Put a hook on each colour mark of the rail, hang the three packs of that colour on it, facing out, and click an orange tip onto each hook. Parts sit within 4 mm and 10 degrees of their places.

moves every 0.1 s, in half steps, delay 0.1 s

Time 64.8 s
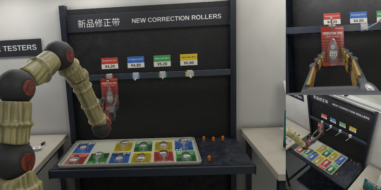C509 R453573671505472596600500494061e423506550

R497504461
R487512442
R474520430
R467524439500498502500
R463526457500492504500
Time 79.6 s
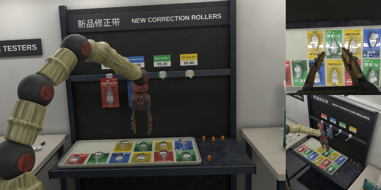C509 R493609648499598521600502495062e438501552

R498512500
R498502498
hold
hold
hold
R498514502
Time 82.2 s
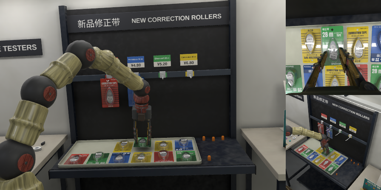C509 R493620649494597521600507497046e441506557

R524430483531478558500
R531438480547480560500
R533444478562484554500
R535452478571492543500
R535456480577502532500
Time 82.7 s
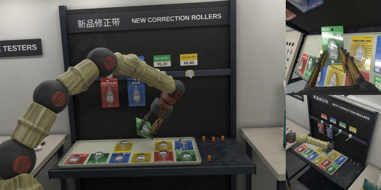C509 R500605645448571548585547523046e460514549

R536458482580514520500
R536462482579522512500
R538464483576530501500
R538466485573538493500
R536464488568546486500
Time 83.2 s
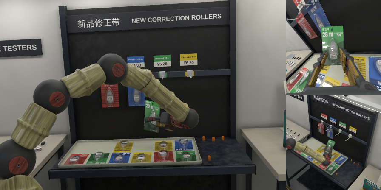C509 R510596641453518587586534539046e470519538

R533466492561552481500
R533468494549554478500
R529470498539550479500
R524468505531544482500
R517472510522536485500
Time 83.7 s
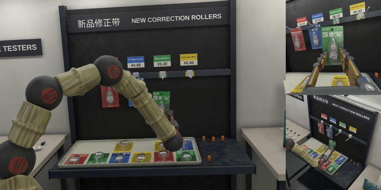C509 R518588640493480598600506508046e466521536

R510474515511522489500
R506474519504510497500
R504476515
R501486508
R498494504
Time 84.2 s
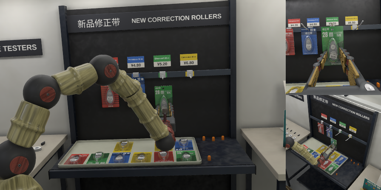C509 R521583644506473596600500494046e463520539

hold
hold
hold
R496480498
R496464500
R496448501
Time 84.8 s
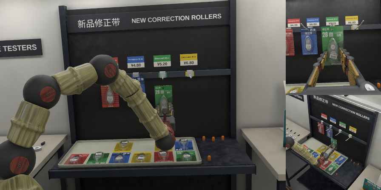C509 R521582645506473596600500494046e462519539

R495448505
R498454514
R500468520
R500484520
R498492516
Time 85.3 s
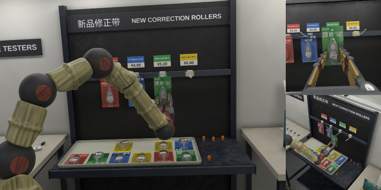C509 R521571647505473596600500494046e458514538

R499496512
R499496510
R499498510
R497498512
R498498514
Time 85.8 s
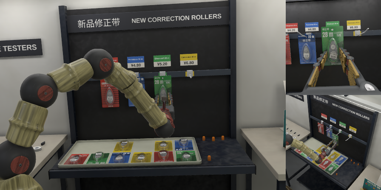C509 R521571651505473596600500494046e458515540

R498500514
R500502516
R498504516
R498502514
R497498508
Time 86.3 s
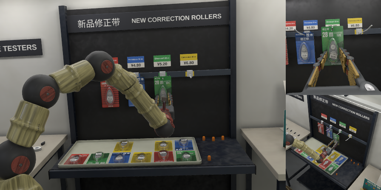C509 R521572656505473596600500494046e459517542

R498496504
hold
hold
hold
R499496508
R500494520
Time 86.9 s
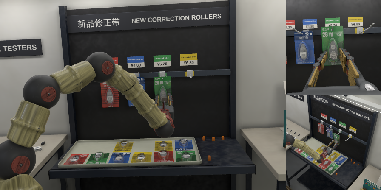C509 R521573657505473596600500494046e459517543

R500494530
R500496532
R498496530
R499494524
R498494516
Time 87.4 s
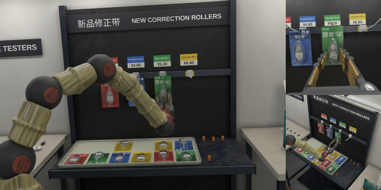C509 R522573665505473596600500495046e459520547

R499494506
R498498502
R498498498500500500516
R498500498
hold
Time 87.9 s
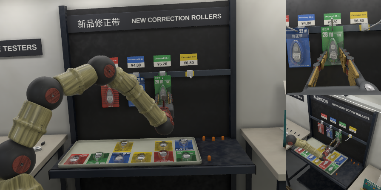C509 R522573667505473596600500494046e459521548

hold
hold
hold
hold
hold
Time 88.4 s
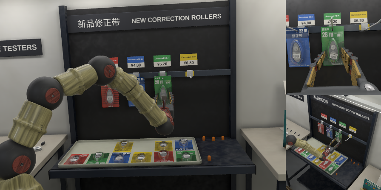C509 R522573667505473596600500494062e459521548

R497496496
R496498483
R496500467500498500500
R496504455496488503500
R492508453489476507500
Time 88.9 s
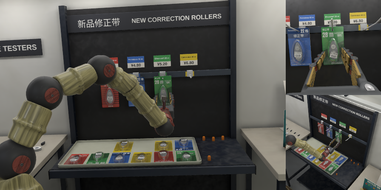C509 R522574664505473596600500495062e460520547

R492514455476460511500
R489522458466450514500
R491526463454446512500
R490532468444446511500
R491530475436454508500
